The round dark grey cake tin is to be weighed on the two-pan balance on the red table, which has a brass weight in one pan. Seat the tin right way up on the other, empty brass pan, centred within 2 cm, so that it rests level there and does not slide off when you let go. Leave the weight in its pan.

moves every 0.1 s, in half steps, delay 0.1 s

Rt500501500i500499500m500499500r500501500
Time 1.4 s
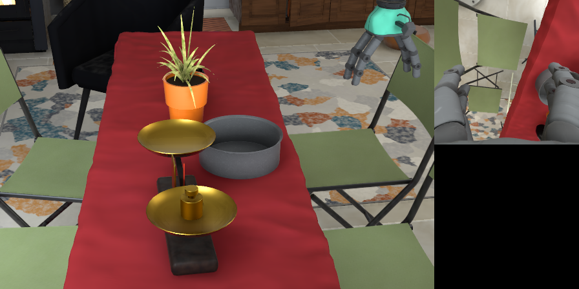C527 R589634593500600500405500469126t518426647i518574647m482574647r482426647e610572579

R488500506500502503500t500509500i500491500m500491500r500509500
R470500513498508509500t500512500i500488500m500488500r500512500
R446498525498514516500t500511500i500489500m500489500r500511500
R424496538499520522500t500508499i500490499m500490499r500510499
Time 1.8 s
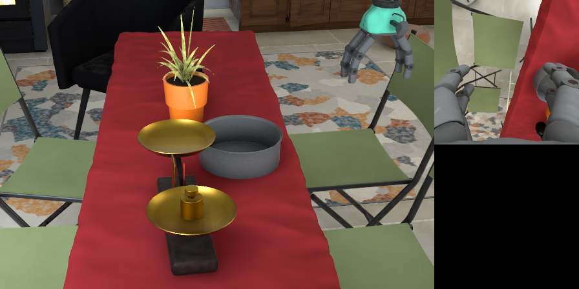C527 R582633596493600499404494474109t518438647i518562647m482562647r482438647e607572582

R410494543498522526500t500506500i500489500m500489500r500511500
R406492542497522528500t500505500i500489500m500489500r500511500
R407488540497522528500t500506500i500488500m500488500r500512500
R409484542498524526500t500507500i500489500m500489500r500511500
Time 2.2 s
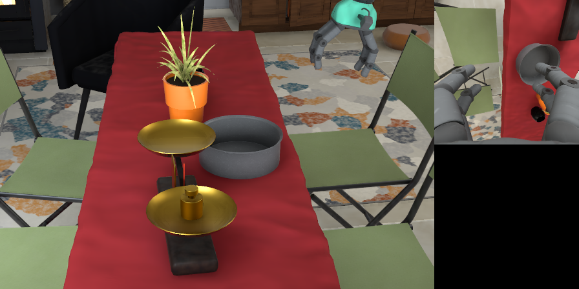C527 R562632605474597500404474491089t518445647i518550647m482550647r482450647e598572591

R409482542498524526500t500508500i500489500m500489500r500511500
R410480540498522526500t500508500i500488500m500488500r500512500
R425482534498518523500t500509500i500488500m500488500r500512500
R446486525500514517500t500509500i500488500m500488500r500512500
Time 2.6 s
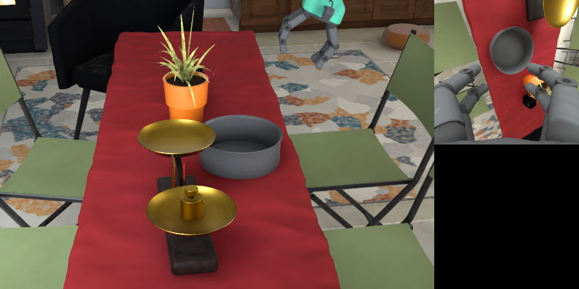C527 R542628614458590504410457507065t518455647i518536647m482536647r482464647e589572597

R469492514500508510500t500509500i500488500m500488500r500512500
Rt500512500i500495500m500495500r500505500
R500500500500500503500t500512500i500495500m500495500r500505500
R501500498t500512500
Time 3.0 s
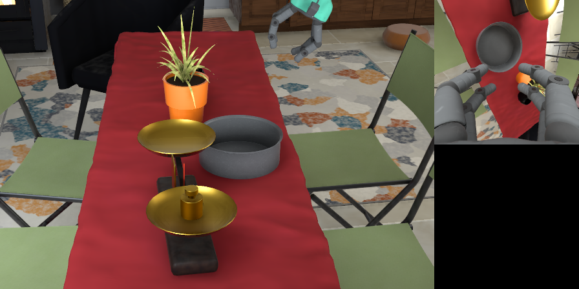C527 R538626616453588505412453511042t518468647i518526647m482526647r482474647e587572598

Rt500505499i500488497m500488497r500512497
Rt500504500i500499500m500499500r500501500
R500502500
R500512500e500512500
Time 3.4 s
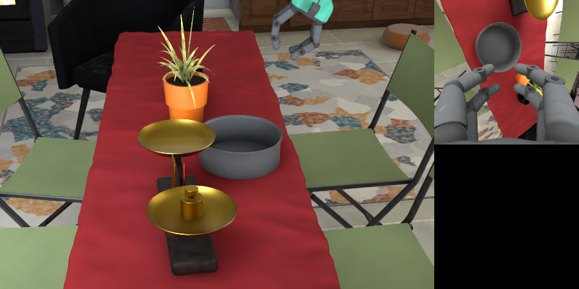C527 R538627615453588505412453510031t518475647i518522646m482522646r482478646e587572598

R500526500e500524500
R500538500e500536500
R500548500e497542500
R500556500e492544501
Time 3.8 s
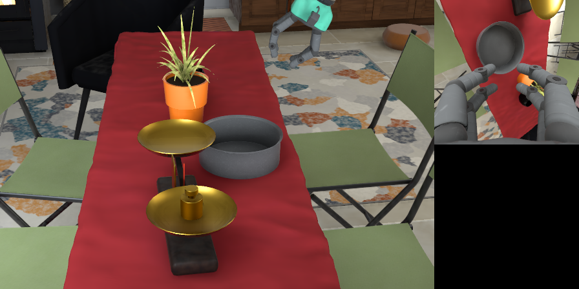C527 R538634615454588505412453510032t518476647i518524647m482524647r482476647e587580598

R500556500e494544501
R500554500e497544500
R500554500e497544500
R500554500e497544500
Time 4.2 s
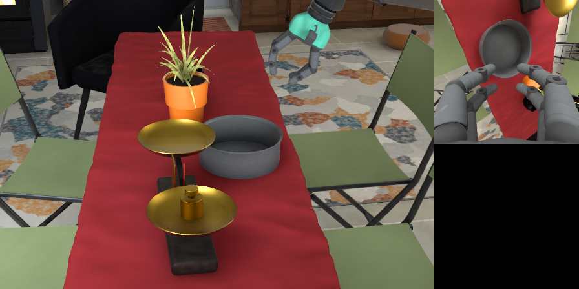C527 R538645615455589505412455511032t518476647i518524647m482524647r482476647e586590598

R500554500e497544500
R500552500e500544500
R500552500e500544500
R500554500e500544500
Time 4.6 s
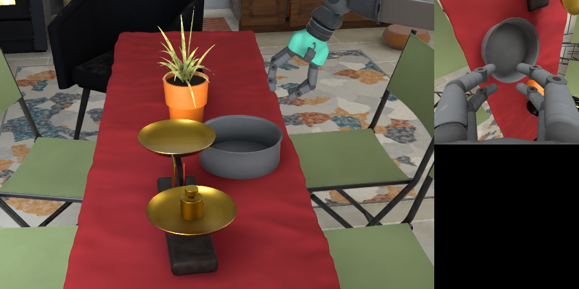C527 R538655615455589505412454511032t518476647i518524647m482524647r482476647e586600598

R500552500e500544500
R500552500e500544500
R500548500e503544500
R500540500e506542499
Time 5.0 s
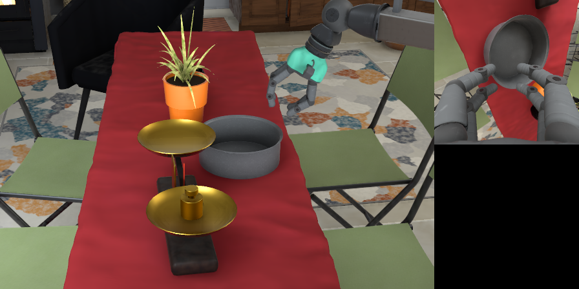C527 R538664615454589505412454510032t518476647i518524647m482524647r482476647e587610598

R500524500e506526499
hold
hold
hold
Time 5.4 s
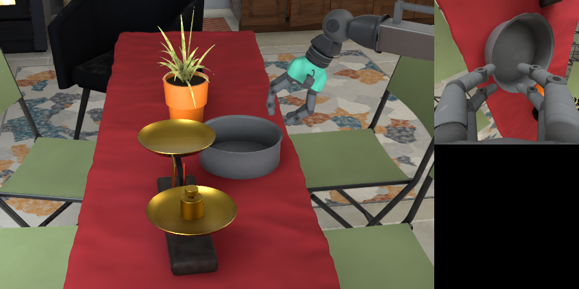C527 R538667615453588505412453510032t518476647i518524647m482524647r482476647e587613598

hold
R500502500
R500512500e500512500
R500528500e500526500
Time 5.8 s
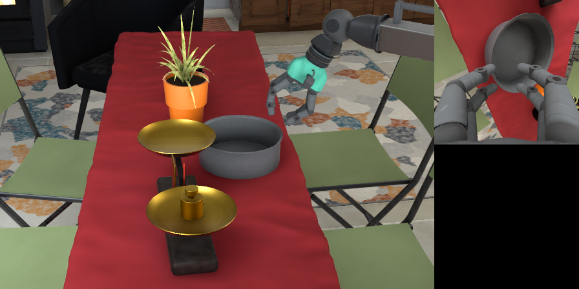C527 R538669615453588505412453510032t518476647i518524647m482524647r482476647e587614598

R500542500e497538500
R500554500e494544501
R500558500e492544501
R500556500e494544501
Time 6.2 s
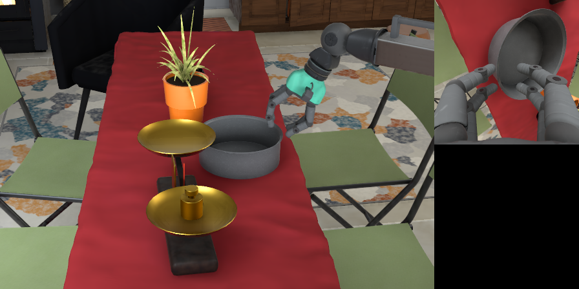C527 R538678615455589505412454511032t518476647i518524647m482524647r482476647e587624598

R500554500e497544500
R500552500e500544500
R500546500e503544500
R502534501e508538499
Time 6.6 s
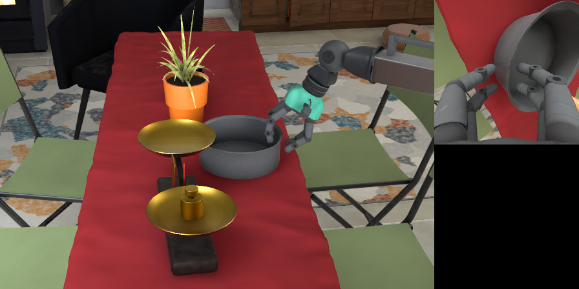C527 R538689615454589505412453510032t518476647i518524647m482524647r482476647e587634598

R502518501e506520499
hold
hold
R500498500t500505500i500495500m500495500r500505500
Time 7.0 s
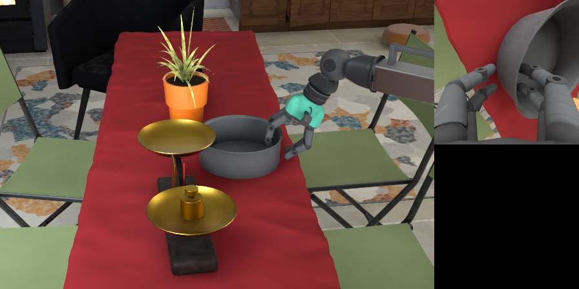C527 R538690616453588505412453510032t518476647i518524647m482524647r482476647e587636598

hold
Rt500505500i500494500m500494500r500506500
Rt500505500i500494500m500494500r500506500
Rt500505500i500494500m500494500r500506500
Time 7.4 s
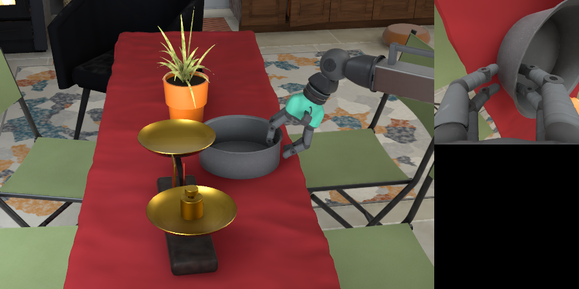C527 R538690616453588505412453510020t518482647i518518647m482518647r482482647e587636598

Rt500505500i500494500m500494500r500506500
Rt500505500i500494500m500494500r500506500
Rt500505500i500494500m500494500r500506500
Rt500505500i500494500m500494500r500506500
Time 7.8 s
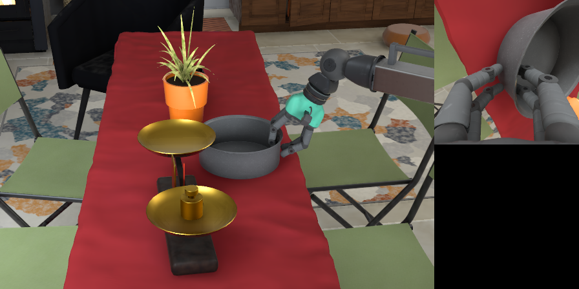C527 R538690616453588505412453510007t518488647i518511647m482512647r482489647e587636598

Rt500505500i500494500m500499500r500506500
Rt500501500i500498499m500497499r500502499
Rt500509495i500486492m500485492r500515492
Rt500518490i500473484m500472484r500526484
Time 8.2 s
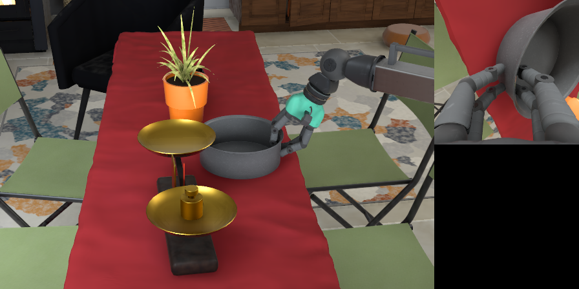C527 R538690616453588505412453510002t518491647i518508647m482509647r482491647e588636598

Rt500524485i500466477m500465477r500534477
Rt500522487i500467478m500466478
Rt500520488
Ri500467478
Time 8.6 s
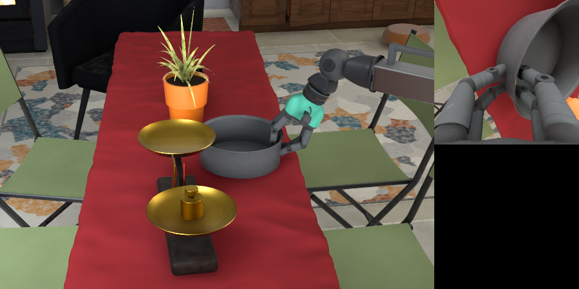C527 R538691616454589505412454510000t519494645i518508646m482508646r482492646e587636598

R501494498
R501484498e503486500
R500472500e503476500
R500462500e503464500
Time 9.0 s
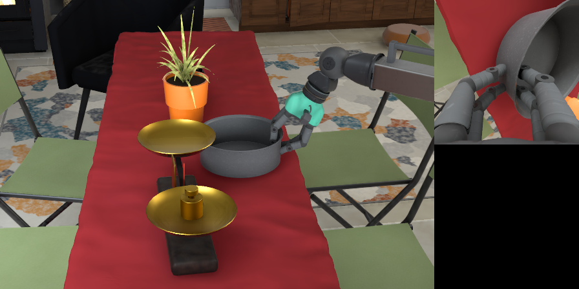C527 R538687616454589505412454510000t519494645i518508646m482508646r482492646e587633598

R501450498e508460499
R501442498t500517490m500465477r500532479e512456497
R502438501500500503500t500514493e514456498
R502442501e508456499
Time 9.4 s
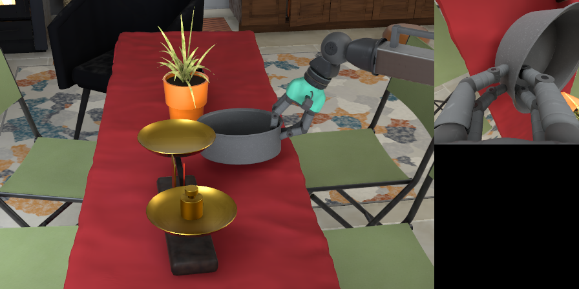C527 R538678616452588506413452510000t519498642i518509647m482509647r482494645e588624598

R501442498e507456498
R500444500i500464476r500531481e504456498
R500442500e506456499
R500444500e506456499
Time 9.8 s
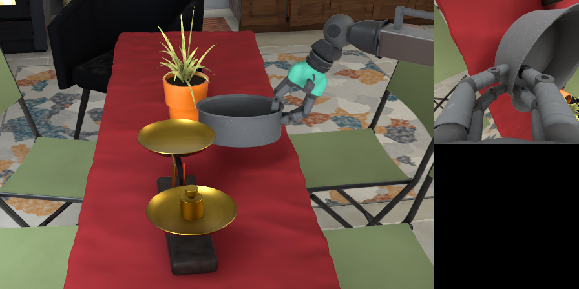C527 R538668616452588506413452510000t519497643i518509648m482509647r482494645e588614598

R501444498t499513494i500464475m500464476e504456498
R501442498m500464475e506456499
R500444500500500500500e506456499
R502444501e503456500
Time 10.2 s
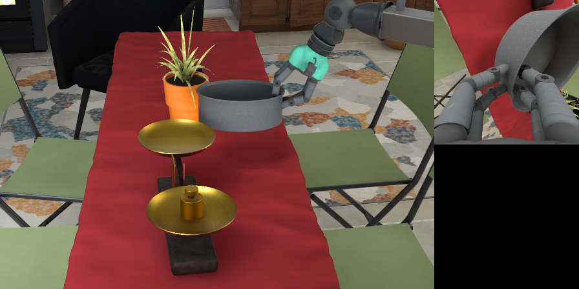C527 R538658615452587506413452510000t519497643i518509648m482509647r482494645e588604598

R502444501e504456501
R501444498e503456500
R501444498t499512495i500463474r500530482e503456500
R500448500e500456500
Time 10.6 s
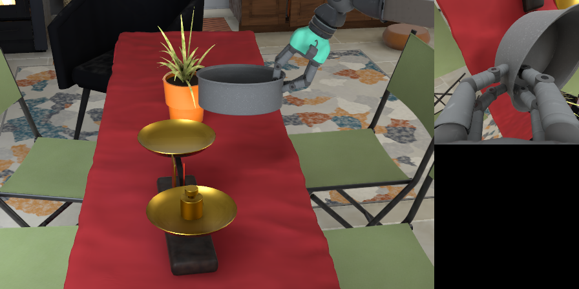C527 R538647615452587506413451510000t519497643i518509648m482509647r482494645e588594598

R500456500e496456502
R500468500i500463473m500463474e494468501
R501482498e497484500
hold
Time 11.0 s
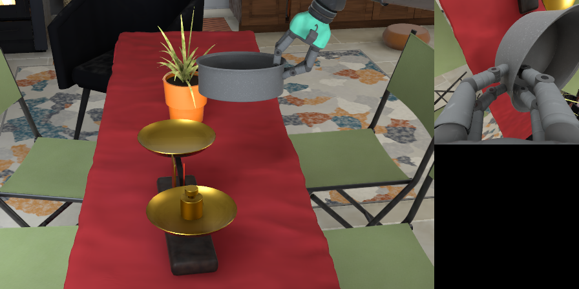C527 R538641615453588505412453510000t519497644i518509648m482509647r482494645e587587598

hold
R502498501
hold
Rt499511494i501462472m501464474r501530482
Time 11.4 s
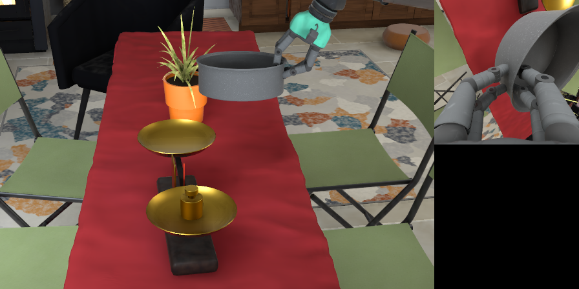C527 R538641616453588505412453510000t519497644i518509648m482509647r482494645e587587598

R493498490
R482498477503500502500
R467496460
R455496444506500502500t499510496i501462472m501464474
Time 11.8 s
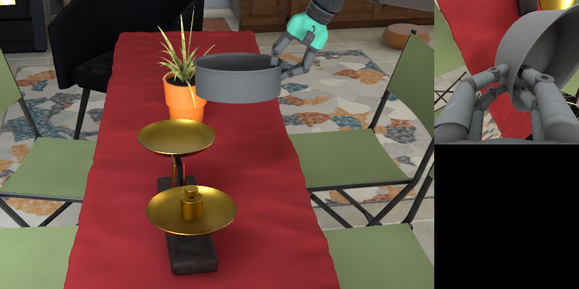C527 R534641611454588507412453510000t519497643i518509648m482509647r482493645e584587593

R446496432506500502500
R443496430506500502500
R445496434505500504500
R446496432505500504500i501462471m501463473r501530483
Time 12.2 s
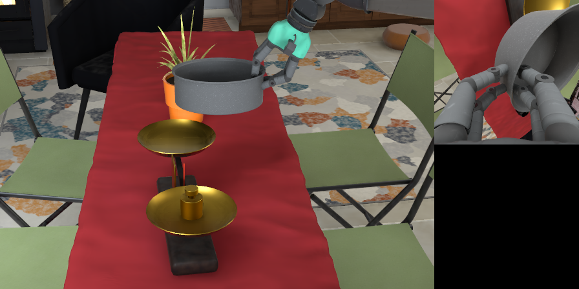C527 R522641596454588511412453508000t519497644i518509648m482509647r482493645e573587579

R444496431506500502500
R444496431508500503500
R446496432506498505500
R448494433505498504500
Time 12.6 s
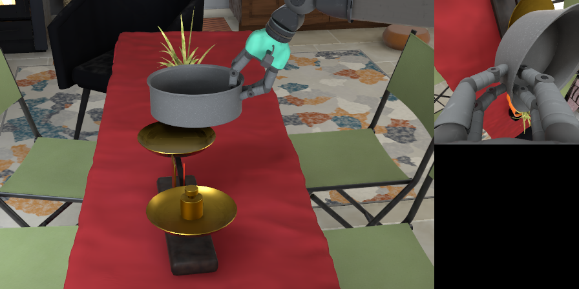C527 R508641579454587515412453505000t519497644i518509647m482509647r482493645e561587563

R455494444505500504500
R466496459503500502500
R482496477502500501500t499510496i501462470m501463473r501529483
hold
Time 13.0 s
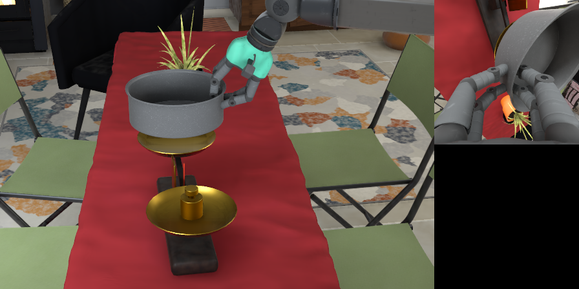C527 R502641572454587517412453504000t519497644i518509647m482509647r482493645e554587554

R501496498
hold
hold
Ri501461470m501463472r501529483
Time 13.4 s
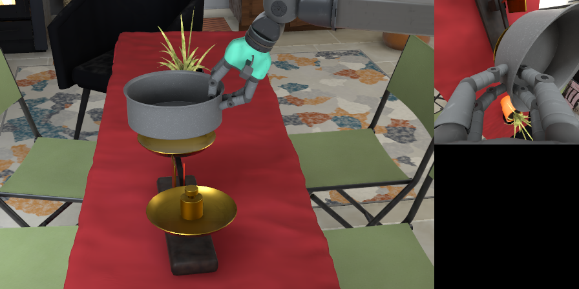C527 R502641572454587517412453504000t519497644i518509647m482509647r482493645e554587554

hold
hold
hold
Ri501461469m501463472r501529483
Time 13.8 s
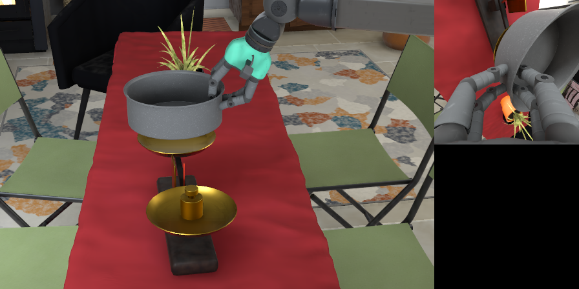C527 R502641572454587517412453504000t519496644i518509647m482509647r482493645e554587554

R502508501e503510500
R502524501e503528500
R500538500i501461469m501463472r501529484e501540498
R501540498i501461469m501463472r501529484e502542497
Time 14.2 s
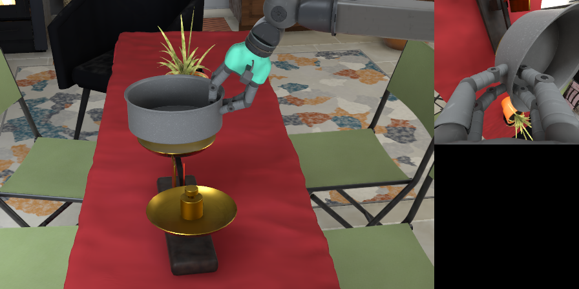C527 R502646572454587517412453504000t519496644i518509647m482509647r482493645e554592554

R503530500i501461469m501463472r501529484e504534498
R503514500i501461468m501463471r501529483e501518498
R500500500i501461468m501463471r501528484
R500496500500500503500i501461468m501463471r501528483
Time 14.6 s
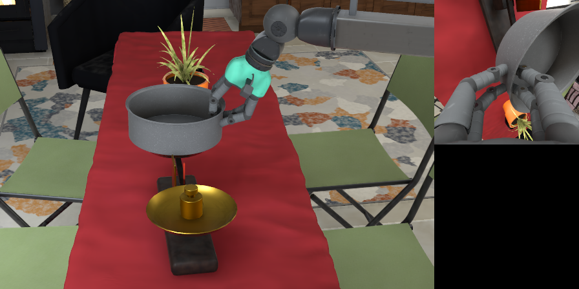C527 R502650572454587517412453504000t519496644i518509647m482508647r482493645e554597554

Ri501461469m501463472r501528484
Ri501461468m501463471r501528483
R500500500500500500500t499509497i501465474m501467478r501525487
Rt500504498i501484491m501485492r501511495
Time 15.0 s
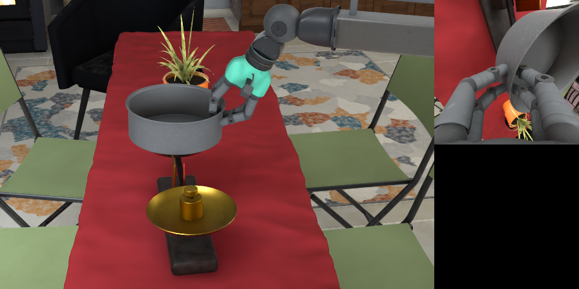C527 R502650572454587517412453504000t519496644i518509647m482508647r482493645e554597554

Rt500499500i500501500m500501500r500499500
R500498500t500498500i500502500m500502500r500498500
Rt500496500i500502499m500502499r500496500
Rt500495500i500503499m500503499r500495500
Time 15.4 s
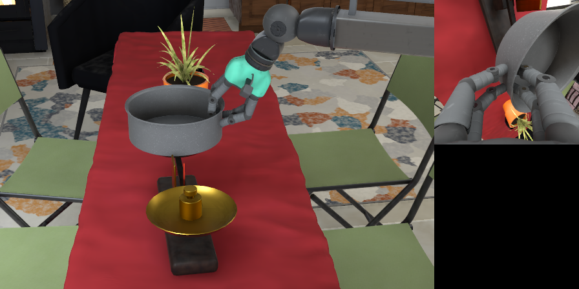C527 R502650572454587517412453504002t519494644i518512648m482512647r482492645e554597554

Rt500487502i500510499m500510499r500489501
Rt500485502i500513499m500513499r500487501
Ri500509500m500510500r500489501
Rm500505500
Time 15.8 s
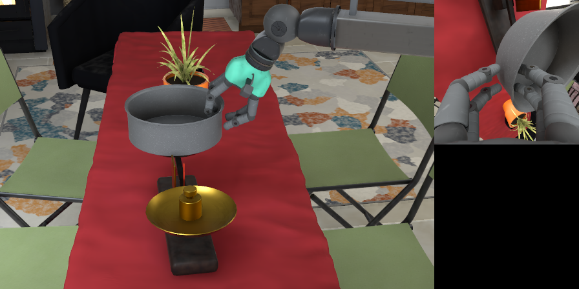C527 R502650572454587517412453504028t519479646i518523646m482522646r482480646e554597554

hold
Rt500499501
Rr500499500
hold
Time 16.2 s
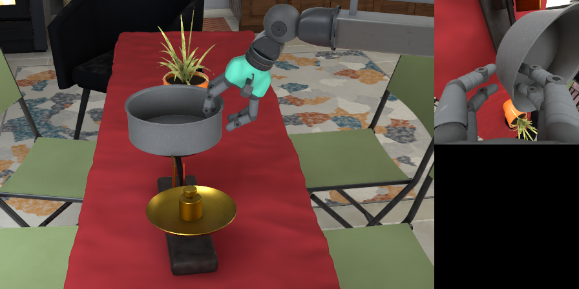C527 R502650572454587517412453504031t519477647i518524647m482523646r482477646e554597554

hold
hold
hold
hold
